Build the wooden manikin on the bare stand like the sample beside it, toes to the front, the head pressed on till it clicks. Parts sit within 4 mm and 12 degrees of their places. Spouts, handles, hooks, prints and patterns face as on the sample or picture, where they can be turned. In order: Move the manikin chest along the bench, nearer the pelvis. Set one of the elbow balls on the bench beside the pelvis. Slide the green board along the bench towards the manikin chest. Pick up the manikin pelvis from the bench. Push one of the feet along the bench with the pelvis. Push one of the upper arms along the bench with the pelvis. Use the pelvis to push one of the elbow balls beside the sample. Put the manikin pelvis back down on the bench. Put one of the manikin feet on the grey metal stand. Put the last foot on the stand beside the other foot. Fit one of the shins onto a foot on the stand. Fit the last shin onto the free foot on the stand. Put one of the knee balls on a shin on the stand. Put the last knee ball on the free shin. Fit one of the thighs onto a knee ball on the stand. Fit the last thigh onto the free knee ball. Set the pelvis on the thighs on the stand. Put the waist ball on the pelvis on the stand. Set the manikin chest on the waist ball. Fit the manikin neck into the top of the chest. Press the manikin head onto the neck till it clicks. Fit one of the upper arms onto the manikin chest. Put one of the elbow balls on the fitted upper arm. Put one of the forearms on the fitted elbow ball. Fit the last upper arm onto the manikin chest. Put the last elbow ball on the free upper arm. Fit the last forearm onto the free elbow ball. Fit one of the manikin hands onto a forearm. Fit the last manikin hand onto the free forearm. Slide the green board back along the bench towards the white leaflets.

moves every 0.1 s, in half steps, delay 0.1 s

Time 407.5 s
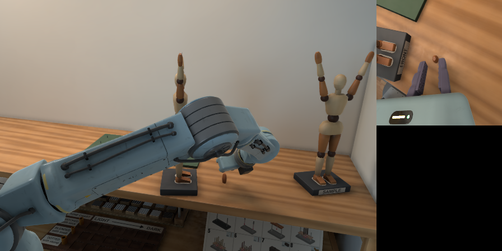C520 R535621480471570565591499541024e508553386

hold
R496512506
R493524509
R492538512
R491542510
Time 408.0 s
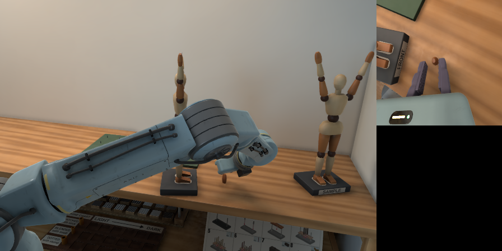C520 R534624482471570565591499541024e508554387

R492538508
R493524503
R493514499e505510496
R495508498e504506494
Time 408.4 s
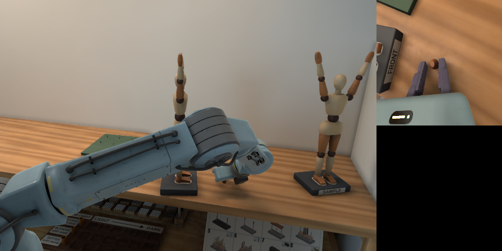C520 R533631483471570565591499541024e509559389

Re501500497
hold
hold
hold
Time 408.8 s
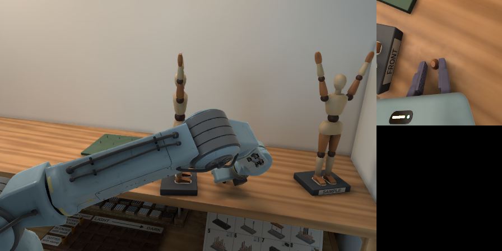C520 R532632483471570565591499541024e510559388

hold
R500500500500502500484
hold
hold
hold
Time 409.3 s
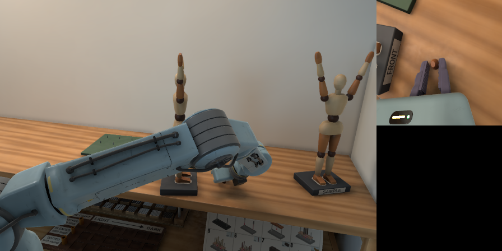C520 R532632483472570565591499540015e510559388

hold
hold
R500492500500500500495
R500478500500500500504
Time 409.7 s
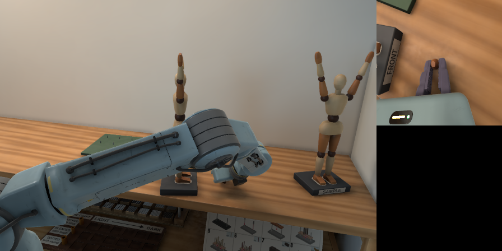C520 R532632483472570565592499540012e510559388

R500458500
R499436498
R497416499e483448490
R495398498e478440489
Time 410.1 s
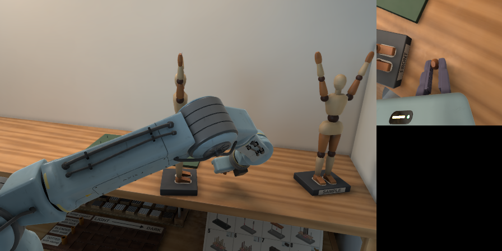C520 R532621482472570565592499540012e508553387

R492394501e474436494
R485392506500498500500e469436498
R480394510e468442500
R477394512e465444504
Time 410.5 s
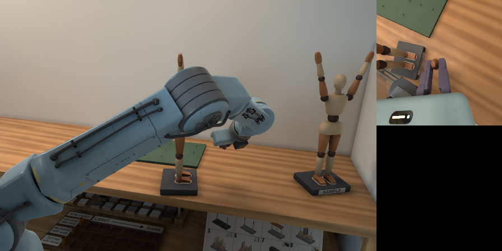C520 R529598483471570565591499541012e502539386

R474394515e462444507
R470398517498502501500e460448508
R468400517496506500500e454446510
R466402516492510497500e444440517
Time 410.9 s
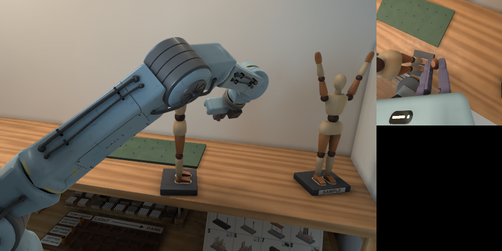C520 R523576486472571564592500540012e494527387

R463404515487516495500e435438520
R459402517482522492500e426440526
R457406516480524493500
R453410513481524495500
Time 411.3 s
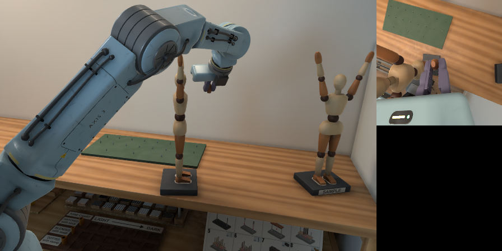C520 R515555489484579559596500527012e480514391

R448412511479524496500
R441412509479524496500
R435422511481520497500
R431430511485518500500
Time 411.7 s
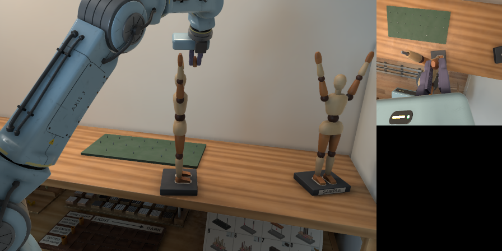C520 R503536491496587548600500510012e465506398

R434448514489512500500
R447470520494506500500
R463488522
R476496521
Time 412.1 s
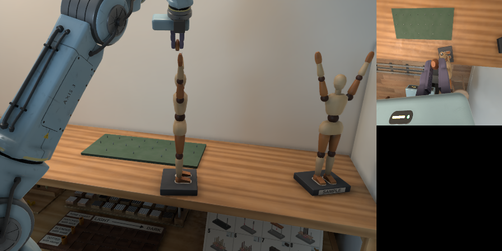C520 R490526495499591542600500502012e456503404

R487500516
R494502511
R498504505
hold
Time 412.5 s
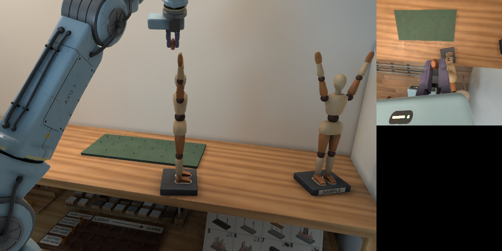C520 R488526498499591542600500502012e455504407

hold
hold
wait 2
R517502504500502500500
R532502509500504500500
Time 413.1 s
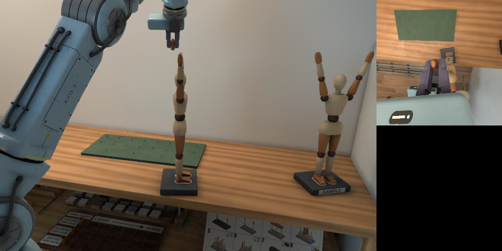C520 R488526498499591542600500502012e455504407

R534504508500504500500
R521504504
R511504500
R506506500
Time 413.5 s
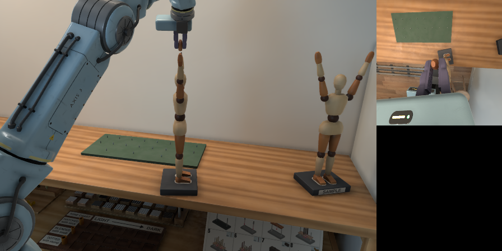C520 R494527499500591542600500500012e458508410

R503506497
R501508497e506496489
R498510496
R500510496
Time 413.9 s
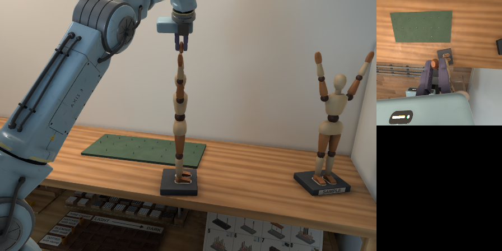C520 R494529499500591542600500500012e458508409

R499506498
R500502500
hold
hold
R499506498
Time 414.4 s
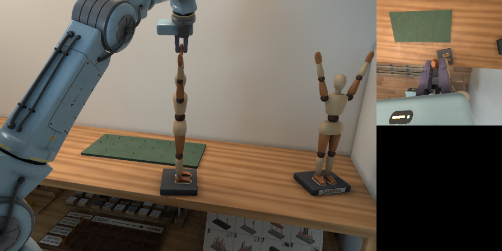C520 R494530498500591542600500500012e459507408

R501510497
R501508497
R499506498
R499504498
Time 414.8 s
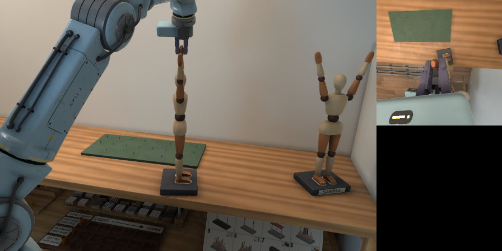C520 R494531498500591542600500500012e459506407

hold
hold
hold
R500502500499500498517
hold
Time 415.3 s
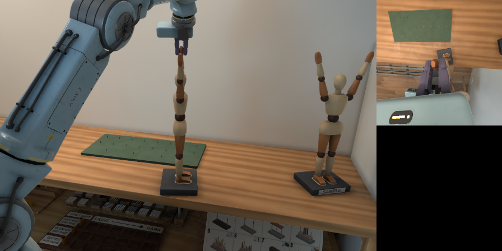C520 R494532498500590543600500500012e459506406

hold
hold
R500498500
hold
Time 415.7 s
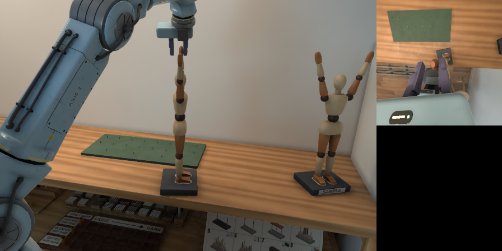C520 R494532498501591542600499500030e458506406

hold
R504498498
R506494498
R504488494
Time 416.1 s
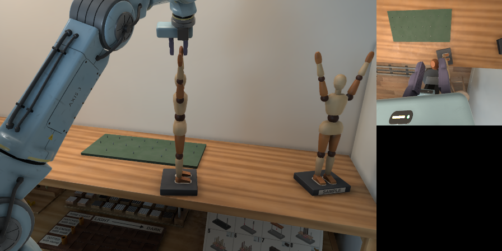C520 R494532498501591542600499500030e458506406

R497478488
R494464481
R483458468
R462464460
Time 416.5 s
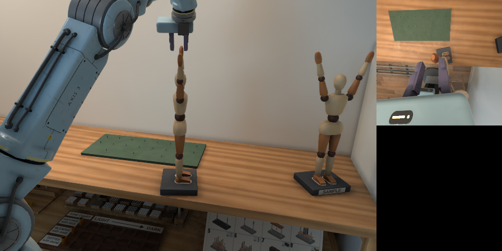C520 R494527495501591542600499500030e458505405

R442472453
R433480452
R439488458
R452494468
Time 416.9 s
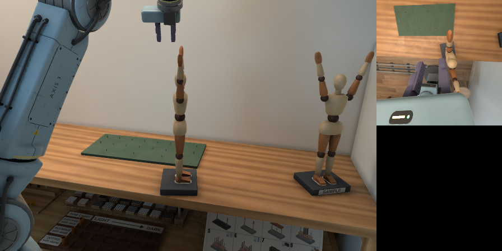C520 R483521485501591542600499500030e448496394

R467498479
R479498487
R485498491
R491498495
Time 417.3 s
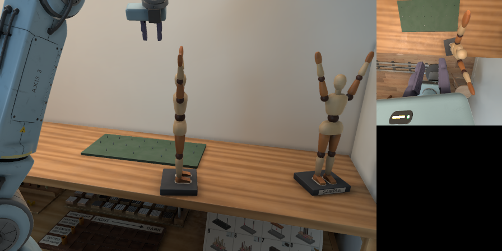C520 R475520480501591542600499500030e441491387

R494498496
hold
hold
hold
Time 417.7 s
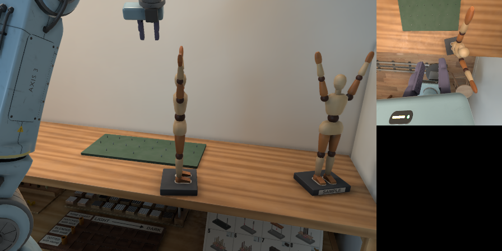C520 R474520479501591542600499500030e440491386

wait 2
R491510510500500500470
R478520520
R462534535500496500500
R449544545497492499500e505508524
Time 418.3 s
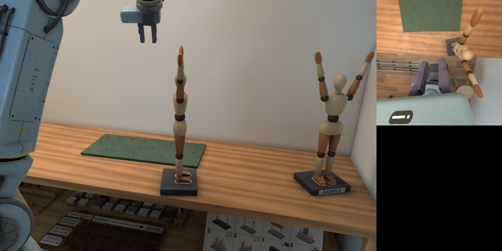C520 R471523482501591542600499500016e440491387

R437556556494486496500e508514536
R432562561493480494500
R428564562492474492500
R432562561489470489500
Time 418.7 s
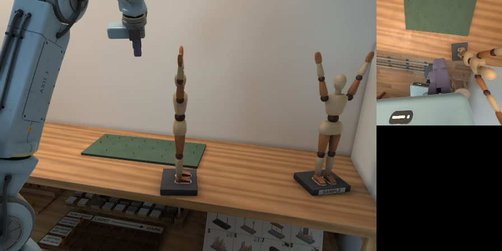C520 R457535494499593538599496512000e441494395

R432564561488466487500
R430566561490462487500
R432564561490464487500
R431566559492464486500
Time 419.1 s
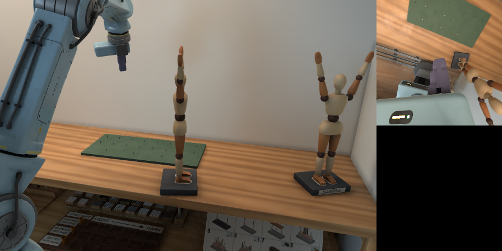C520 R443549507499595530592489538000e440500409

R432570561492462486500e486548575
R436566559493464483500e482552572
R435568562495464483500
R434570560496464484500
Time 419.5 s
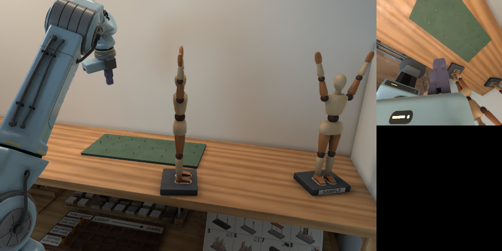C520 R428563521502597525576482562000e437511426

R436572559498462484500
R437574558499462483500
R437574556499464483500
R439576557499464483500
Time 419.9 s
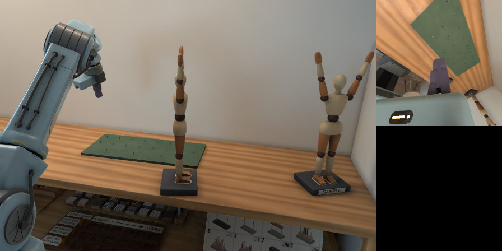C520 R414579533507597524553476581000e428524440

R441580557501464482500
R444582553504464483500
R447586550505466485500
R453590548504472488500
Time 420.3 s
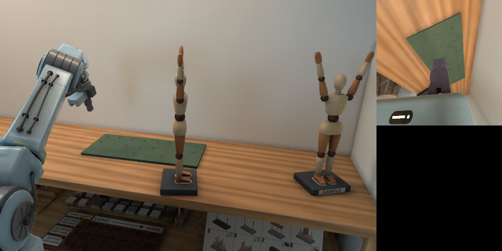C520 R402596545513595528526470592000e417540452

R458592541505480491500
R465594532504486494500
R478582520503490497500
R489564511
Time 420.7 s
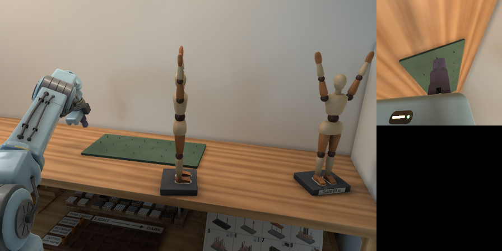C520 R394616553514594532511467594000e408559459

R498542505
R499530503500500500500e504522505
R500518500
R500512500
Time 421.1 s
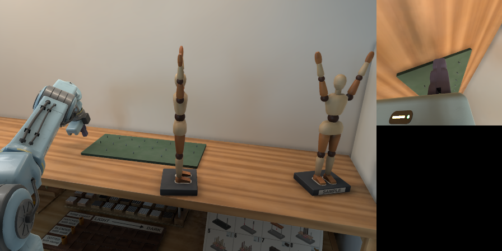C520 R393625555514594532510466594000e406566460

hold
hold
hold
R502512499
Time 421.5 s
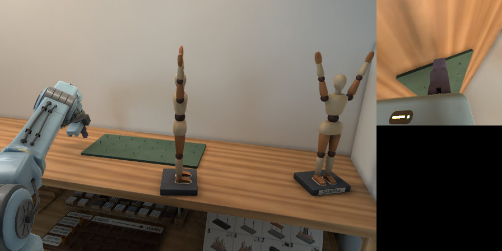C520 R393626555514594533510466593000e407567461

R506524500
R511530500
R514524497
R514520497
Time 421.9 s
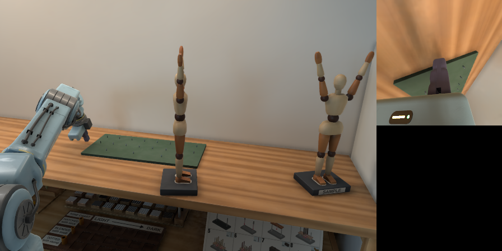C520 R394631555514594533510466593000e408568461

R514514498
R514510498
R516504496
R516500498
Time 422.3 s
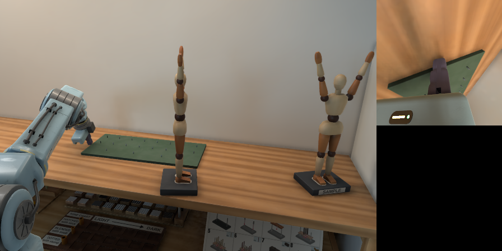C520 R397634554514594532510466593000e410568461

R518500497
R524500496
R533500495
R543500495
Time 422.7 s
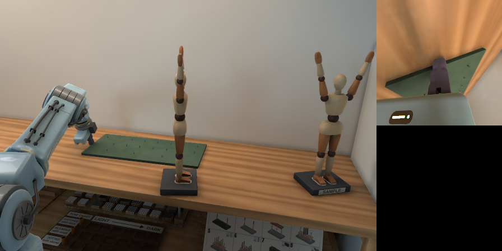C520 R399634553513594533510466594000e413566461

R550498495
R556498494
R556500494
R560498493
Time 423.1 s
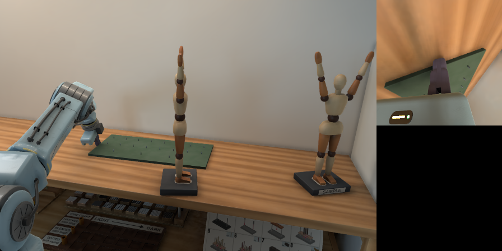C520 R407634552512594533510466594000e418563460

R557498492498502496500
R560498493498502494500e533496497
R558500493498502494500
R558498493498502494500
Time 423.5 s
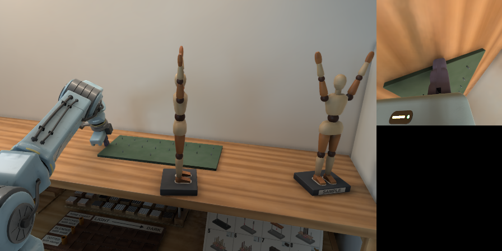C520 R417634551513594532509467594000e425561459

R560498493496502495500
R558498493496502495500
R557500492496502495500
R559500491
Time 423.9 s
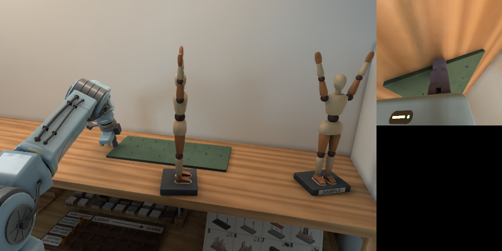C520 R425634549515594530509469594000e430560458

R562498492498502494500
R562498492496502495500
R560498493496502495500
R562500492
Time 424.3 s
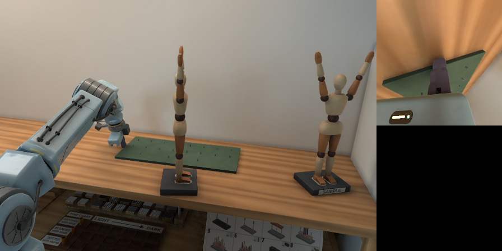C520 R435634548515595528509471595000e435560457

R562500492498504494500
R559498491496504495500
R557498492496502495500
R562500492
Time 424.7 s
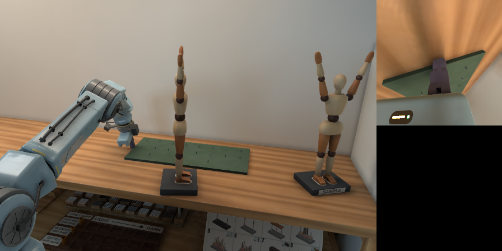C520 R444634546517595525510473596000e439560456

R562500492498502494500
R555500492497500497500e528510495
R557498492497500497500e530510494
R561498490496502495500
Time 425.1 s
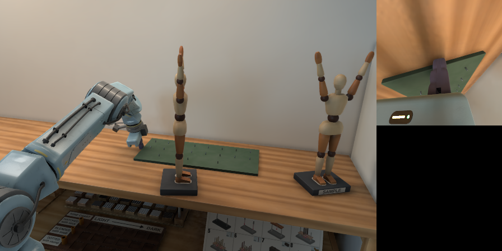C520 R454634545517596524509474596000e444562455

R559500491
R554500491497502497500
R553498491
R545498494
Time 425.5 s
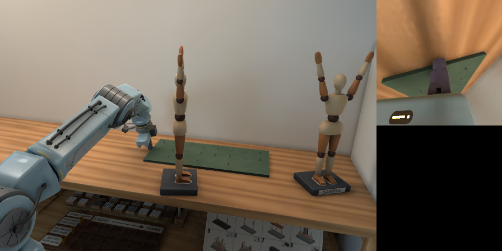C520 R463634544518596521509477597000e448564455

R537496496
R531498496
R528498495
R522498495
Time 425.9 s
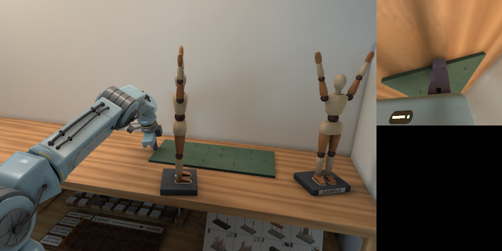C520 R468634543518596521509477597000e451565454

hold
hold
hold
hold
R499492498
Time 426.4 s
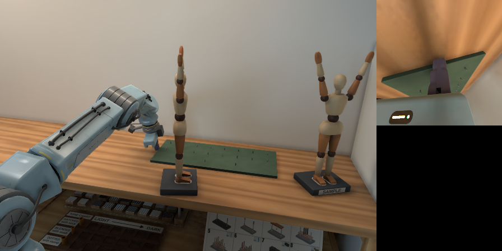C520 R469634543519596521510476597000e451564454

R484480498
R458460493
R438444487
R428430478
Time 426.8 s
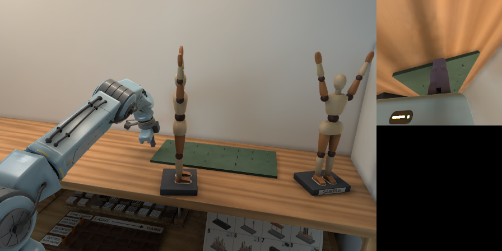C520 R463628542520596521510476597000e450559453

R425424470e476416473
R423420465e476416469
R424420462e473420466
R426420461e468424465
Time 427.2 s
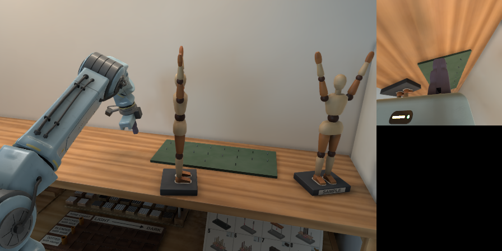C520 R447611535520596522509476597000e444541448

R428422461e468430464
R429420458e467432462
R431426459e468442464
R443438467e472454468
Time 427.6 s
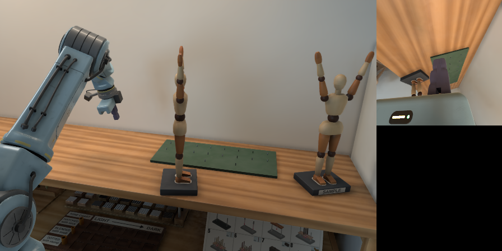C520 R431594526520596521509476597000e437525440

R459452474e479468476
R474468485
R483480490
R489490494
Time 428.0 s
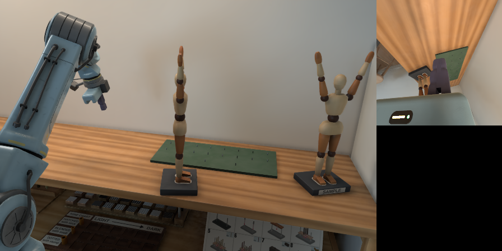C520 R423585521520596521509476597000e432518434

R494494496
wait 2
R500500500
hold
R500500500500500500540
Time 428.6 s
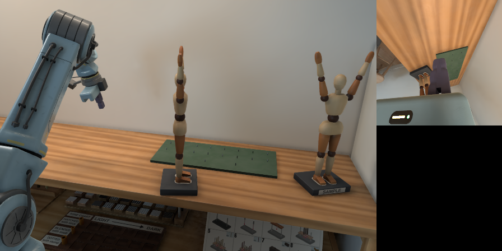C520 R422584520520596521509477597000e431516433

R500500500500500500540
R500500500500500500540
R500500500500500500540
R500500500500500500537
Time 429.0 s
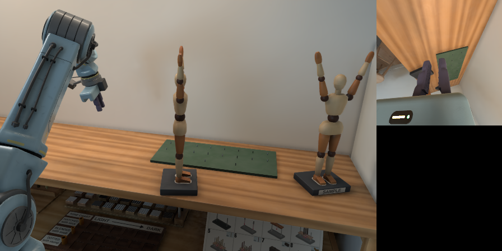C520 R422584520520596521509477597023e431516433

hold
hold
hold
hold
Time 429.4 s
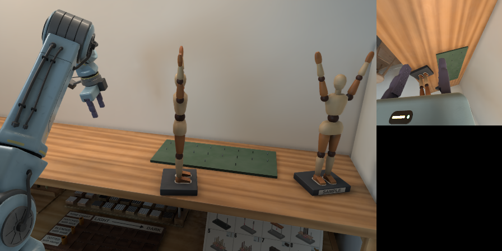C520 R422584520520596521509477597060e431516433

hold
hold
hold
hold
